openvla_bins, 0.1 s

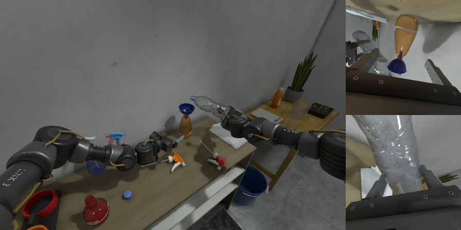R 300 -8 827, 10 -29 95, 43 -85 -30, 77. L -2 97 779, 56 -30 77, -82 -32 48, 110. Camera 630, 0 -83 -56

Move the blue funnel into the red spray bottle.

128 128 128 128 128 128 164 128 128 128 128 128 128 255
